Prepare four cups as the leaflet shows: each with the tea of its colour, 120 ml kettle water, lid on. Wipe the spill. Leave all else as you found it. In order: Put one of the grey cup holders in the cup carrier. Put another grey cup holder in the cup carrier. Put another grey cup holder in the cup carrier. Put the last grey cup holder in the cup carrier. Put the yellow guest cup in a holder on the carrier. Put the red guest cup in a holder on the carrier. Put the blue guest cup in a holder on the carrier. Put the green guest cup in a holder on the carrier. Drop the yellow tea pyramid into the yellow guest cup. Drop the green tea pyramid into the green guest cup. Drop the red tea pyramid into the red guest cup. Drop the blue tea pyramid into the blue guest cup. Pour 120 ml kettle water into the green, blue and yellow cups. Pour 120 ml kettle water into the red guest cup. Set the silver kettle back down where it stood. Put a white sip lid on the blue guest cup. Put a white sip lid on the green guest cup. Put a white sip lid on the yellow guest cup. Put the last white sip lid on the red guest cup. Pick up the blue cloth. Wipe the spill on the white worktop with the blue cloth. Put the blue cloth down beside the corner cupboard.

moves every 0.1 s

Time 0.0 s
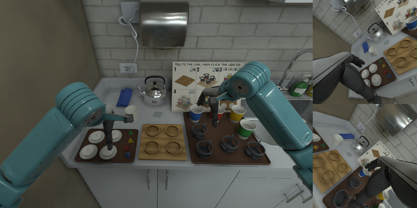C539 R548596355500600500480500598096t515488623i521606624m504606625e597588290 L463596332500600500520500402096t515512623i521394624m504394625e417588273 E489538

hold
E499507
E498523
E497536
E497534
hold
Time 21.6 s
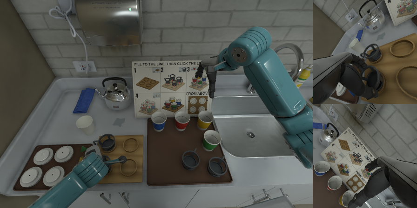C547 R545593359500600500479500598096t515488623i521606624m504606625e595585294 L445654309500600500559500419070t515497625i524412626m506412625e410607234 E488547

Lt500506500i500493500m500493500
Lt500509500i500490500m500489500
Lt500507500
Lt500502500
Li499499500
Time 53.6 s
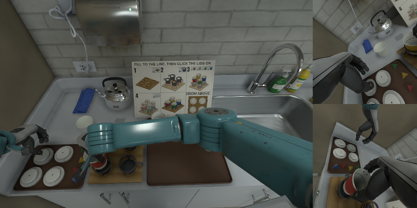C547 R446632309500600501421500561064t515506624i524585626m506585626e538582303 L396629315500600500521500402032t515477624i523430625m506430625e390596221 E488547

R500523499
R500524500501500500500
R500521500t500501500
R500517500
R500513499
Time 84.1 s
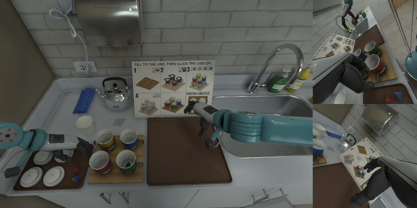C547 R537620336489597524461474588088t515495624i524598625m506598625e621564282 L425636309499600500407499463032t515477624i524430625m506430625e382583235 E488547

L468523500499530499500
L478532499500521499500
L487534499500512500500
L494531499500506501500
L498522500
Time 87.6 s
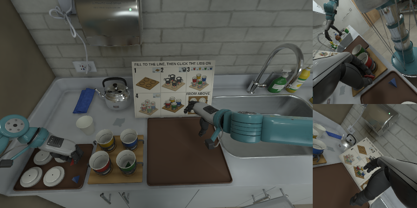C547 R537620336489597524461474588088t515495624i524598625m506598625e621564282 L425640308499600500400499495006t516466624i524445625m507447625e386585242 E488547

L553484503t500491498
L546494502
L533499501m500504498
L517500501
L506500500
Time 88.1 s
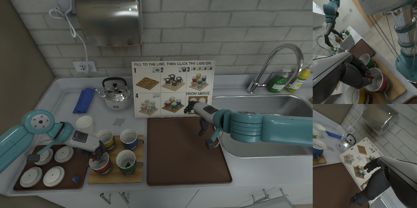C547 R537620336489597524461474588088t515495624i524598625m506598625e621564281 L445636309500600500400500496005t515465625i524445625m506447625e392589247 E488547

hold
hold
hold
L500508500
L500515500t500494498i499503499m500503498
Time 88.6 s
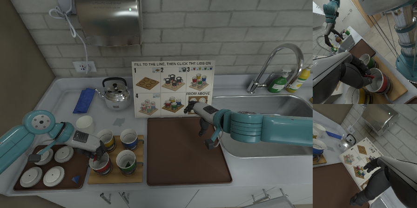C547 R537620336489597524461474588088t515495624i524598625m506598625e621564282 L445637309500600500400500496004t515465625i524445625m506447625e392589247 E488547

L500518500t500498500i500501500m500501500e502503500
L500516500t500501500i500499500m500499500
L499510500t500501500i500499500m500498500
L500504500t500502500i500498500m500498500
Lt500503500i500497500m500497500
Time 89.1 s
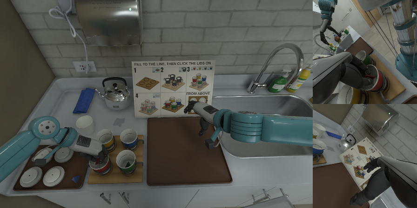C547 R537620336489597524461474588088t515495624i524598625m506598625e621564281 L445643309500600500400500496008t515467625i524443626m506445625e393590247 E488547

Lt500505500i500494500m500492500
Li500493500m500490500
hold
L499499500500501500500m500497500
L496492499500505500500
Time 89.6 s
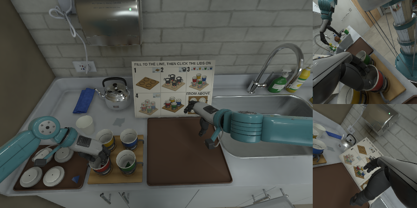C547 R537620336489597524461474588088t515495624i524598625m506598625e621564281 L445643309500600500400500496021t515472625i524435626m506435625e393590247 E488547

L491483497500510500500
L482482493500519500500
L474488490500529500500
L469494489499535500500
L467499488499536500500i500499500m500499500
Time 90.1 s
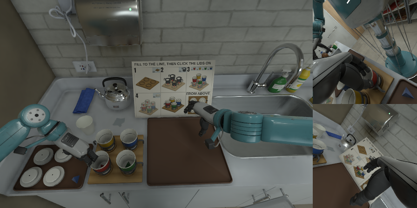C547 R537620336489597524461474588088t515495624i524598625m506598625e621564282 L437637306500600501404500529022t515472625i524435626m506435625e390585251 E488547

L467505488499536500500t500505500i500495500m500494500
L467511488500536501500
L472522489500532501500m500496500
L478531491499525501500
L487533495499515501500
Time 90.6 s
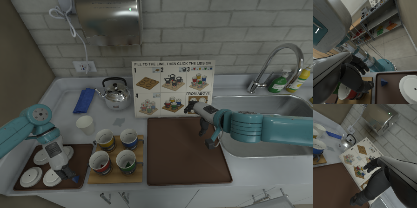C547 R537620336489597524461474588088t515495624i524598625m506598625e621564282 L421643300500600500438500579031t515476625i524430626m507430625e392583256 E488547

L494529498
L499518499500502500500
L500507499
hold
hold
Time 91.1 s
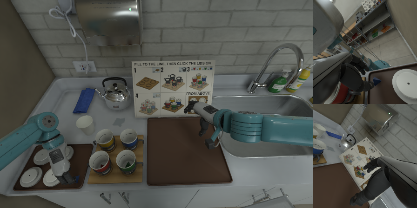C547 R537620336489597524461474588088t515495624i524598625m506598625e621564282 L418653299500600500446501584032t515476625i524430626m507430625e395585257 E488547

hold
L500507500500499501500
L500514500500498501500
L501519499
L501520500t500495500i500504500m500503500
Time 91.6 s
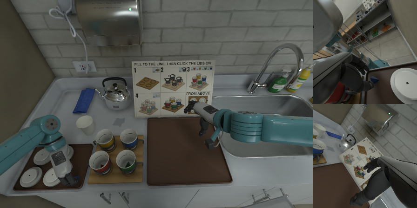C547 R537620336489597524461474588088t515495624i524598625m506598625e621564281 L418657299500600499445500583032t515476625i524430626m507430625e397586257 E488547

L500520500t500493500i500506500m500505500
L500518500t500493500i500506500m500505500
L500511500t500494500i500506500m500505500
Lt500494500i500506500m500505500
Lt500494500i500506500m500505500
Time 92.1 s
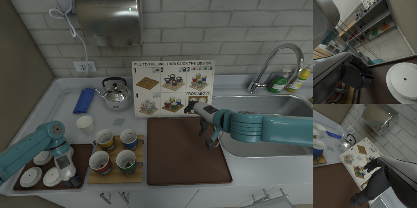C547 R537620336489597524461474588088t515495624i524598625m506598625e621564281 L418665299500600499445500583015t515467625i524439626m506437625e400588259 E488547

Lt500494500i500507500m500505500
Lt500499500i499507500m500506500
Li499508499m500506499
Lt500495499i499505499m500502499
Lt501489497i499504498m500502498
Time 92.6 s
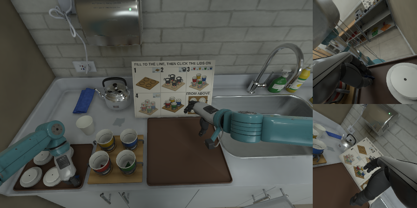C547 R537620336489597524461474588088t515495624i524598625m506598625e621564282 L418665299500600500445500583009t515467626i524445626m507442626e400588259 E488547

Lt501485496i499504498m500503498
hold
Lt501488496
L500494499i498506498
L500481500
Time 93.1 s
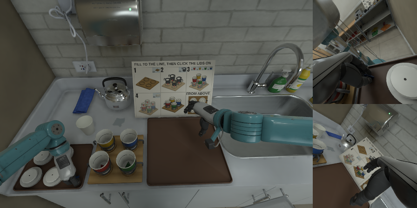C547 R537620336489597524461474588088t515495624i524598625m506598625e621564281 L418665299499600500445500583006t515464625i525444626m507441625e400588259 E488547

L502467502500499499500
L506457504500497499500
L513453509500495500500e488486502
L521455515500492500500e496487509
L531464523500488500500
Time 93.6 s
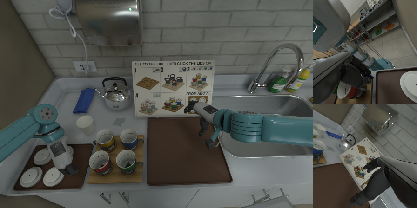C547 R537620336489597524461474588088t515495624i524598625m506598625e621564282 L423643302499600501439499579005t514462624i525444626m507441625e394582258 E488547

L541475529499485499500t502492498i498507497m499504498
L547485533499483499500
L550493535500482500500
L550497536501481500500
L550498536501481500500
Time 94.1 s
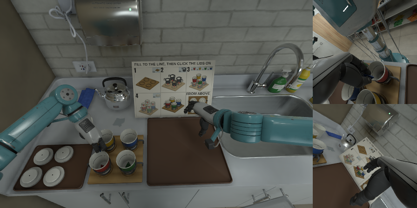C547 R537620336489597524461474588088t515495624i524598625m506598625e621564281 L447636319500600500418500557005t514463625i524445626m506442625e408582271 E488547

L548499535501482500500
L545500533501483500500t503491497i499506498
L538501528501485500500
L528503521501489500500
L517503512501493500500
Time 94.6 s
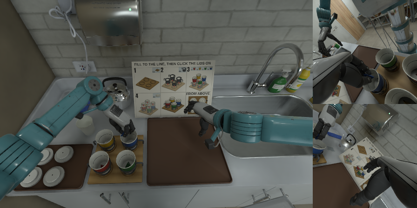C547 R537620336489597524461474588088t515495624i524598625m506598625e620564281 L468636335500600499405500532004t515462624i525445626m506442625e425580280 E488547

L507502505
hold
hold
hold
L500508500
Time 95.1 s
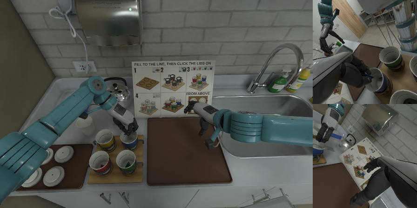C547 R537620336489597524461474588088t515495624i524598625m506598625e621564281 L470636336500600500404500529004t515462624i525445626m506442625e427580281 E488547

L500515499t501494499i498505499m500501500
L500518499t500498500i499502500
L500517500t500501500i500499500m500499500
L500511500
Lt500502499i500498499m500498499
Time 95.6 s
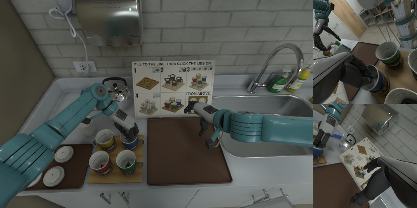C547 R537620336489597524461474588088t515495624i524598625m506598625e621564281 L470643336500600500404500529006t515464625i525444626m506442625e430581281 E488547

Lt500502500i500498500m500497500
Lt500506500i500492500m500493501
Lt500506500i500492500m500492501
Li499494499m500496500
L499498500m501500500
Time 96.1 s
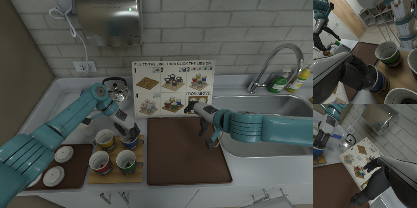C547 R537620336489597524461474588088t515495624i524598625m506598625e621564281 L470644336500600500404500529021t515470624i525435626m506434625e430581281 E488547

L498490498500496500500i499500500
L497482495500490500500e473507489
L494479488500480500500
L492481482500471499500
L491485480500466499500
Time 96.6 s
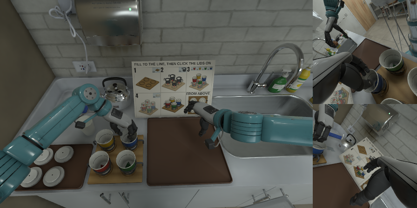C547 R537620336489597524461474588088t515495624i524598625m506598625e621563281 L469636333499600500400499509021t515471624i524435626m507435625e415586272 E488547

L491489479499465499500t500503500i500498500m500497500
L491492480499464499500t500509500i500492500m500492500
L491493480500464499500t500514500i500487500m500487500
L491493480500464499500t500517500i500483500m500484500
L491493479500465499500t500518500i500482500m500482500
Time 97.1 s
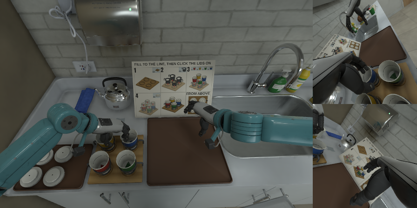C547 R537620336489597524461474588088t515495624i524598625m506598625e621564281 L463631321500600500419500442046t515484624i524422626m507423625e400593252 E488547

L490493480500465500500
L490493480499464500500
L491493480499464500500
L491493480500465500500
L491493481500465500500
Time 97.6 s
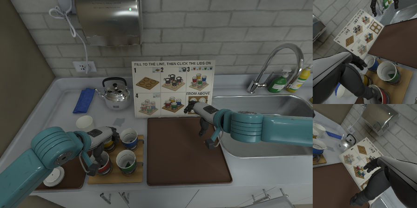C547 R537620336489597524461474588088t515495624i524598625m506598625e621564281 L458627310500600500470500405071t515496624i524410626m507410625e400600238 E488547

L491494482500466500500
L493495485499472501500
L495497489499480501500
L498499494499490501500
hold
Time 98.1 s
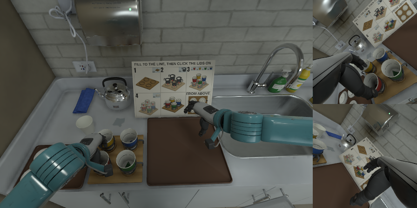C547 R537620336489597524461474588088t515495624i524598625m506598625e621564281 L455625303500600500512500401071t515496624i524410626m507410625e407606234 E488547

hold
L500500500500500500500
L500500500
hold
Rt505503501i500503499m500501500
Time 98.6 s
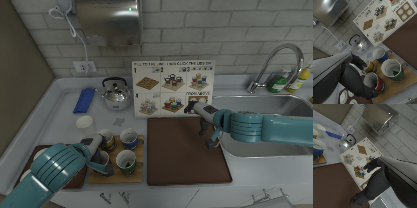C547 R537620336489597524461474588088t515495624i524598625m506598625e621564281 L455625303500600500513500401071t515496624i524410626m507410625e408606234 E488547

Rt530519501i500511497m500509500
Rt554548489i501530486m500525496
Rt552573469i502537477m499541487
Rt520583454i502529480m498542479
Rt488566459
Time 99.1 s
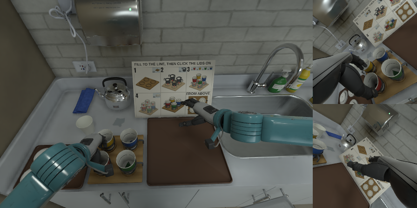C547 R537620336489597524461474588057t578566599i526636605m505639614e621564282 L455625303500600500513500401071t515496624i524410626m507410625e408606234 E488547

Ri500506493m499514488
Rt491513490i500500499m500504496
Rt495503500i499484509m500492507
Rt501498502i498461511m500466517
Rt504495504i497450503m500446511
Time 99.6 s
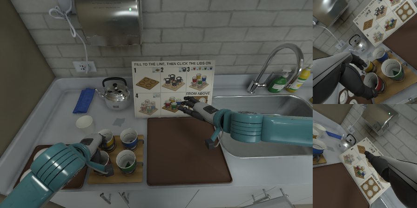C547 R537620336489597524461474588022t560601575i526630609m504646608e621564281 L455625303500600500513500401071t515496624i524410626m507410625e408606234 E488547

Rt504495503i498460494m500449501
Rt504496502i499480494m500469494
Ri500492496
Rt501499501i500497498m500493496
hold
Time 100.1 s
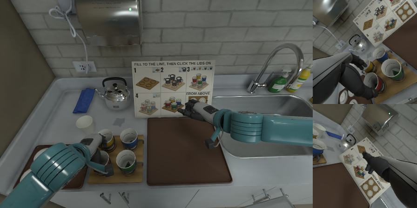C547 R537620336489597524461474588000t564596579i523581606m505587613e621564281 L455625303500600500513500401071t515496624i524410626m507410625e408606234 E488547

B501501503
B502504512
B505508524
B508512537
B510516549
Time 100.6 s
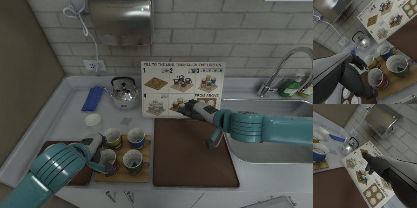C547 R537620336489596524461474588000t564596580i523580605m505584611e620564282 L454624303500600500513500401071t515496624i524410626m507410625e407606234 E488547

B512520559
B513522566
B514524571
B514525575
B514525576
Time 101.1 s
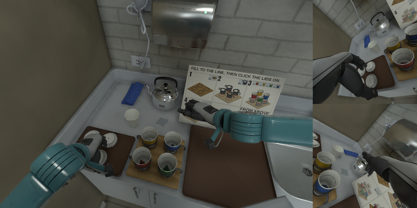C547 R537620336489597524461474588000t564596580i523580605m505584611e617564285 L454625303500600500513500401071t515496624i524410626m507410625e406606231 E488547

B514525575
B514524571
B513522565
B511519557
B509515547
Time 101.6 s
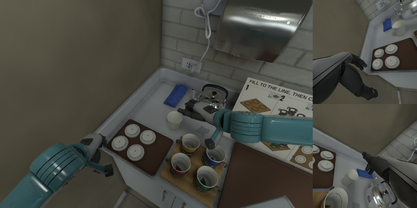C547 R537620336489597524461474588000t564596580i523580605m505584611e619564284 L455625303500600500513500401071t515496624i524410626m507410625e407606232 E488547

B507511536
B505507524
B503504511
L501500500
hold
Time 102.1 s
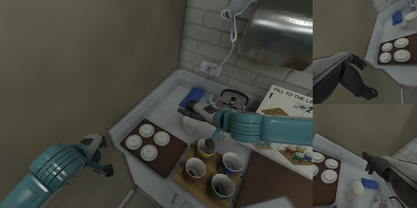C547 R537620336489597524461474588000t564596580i523580605m505584611e621564281 L455625303500600500513500401071t515496624i524410626m507410625e408606234 E488547

hold
hold
hold
R508501507501503501500
R518502514502507503500
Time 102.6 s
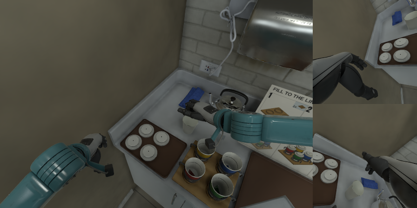C547 R538620337489596524462473589000t564596580i523580605m505584611e621563281 L455625303500600500513500401071t515496624i524410626m507410625e408606234 E488547

R529503522503512505500
R536503528505516506500
R541503534506518506500
R543504536507519506500
R545505536508519505500
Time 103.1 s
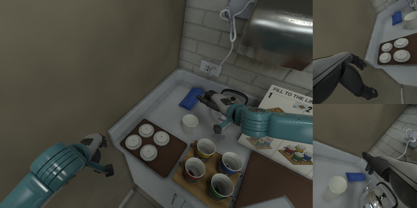C547 R557621353488593536491463592000t564596580i523580605m505584611e624562277 L455625303500600500513500401071t515496624i524410626m507410625e408606234 E488547

R545505536508519505500
R544504536508519504500e496506503
R543504536509519503500e494508506
R542504536509518502500
R541505535509517502500
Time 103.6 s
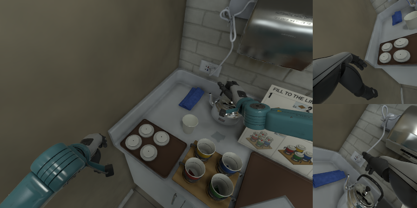C547 R580623373496585552524450583000t564596580i523580605m505584611e622565278 L455625303500600500513500401071t515496624i524410626m507410625e408606234 E488547

R538505533508516501500
R534505529507515501500
R526504522506512500500
R518504515505508499500
R509502508
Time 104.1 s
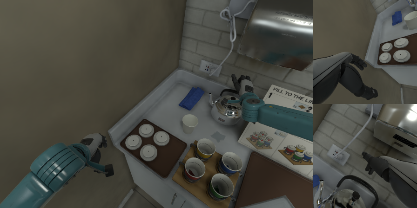C547 R597625386508579561543442569000t564596580i523580605m505584611e616573282 L455625303500600500513500401071t515496624i524410626m507410625e408606234 E488547

R503501503501502500500
hold
hold
hold
R500506499
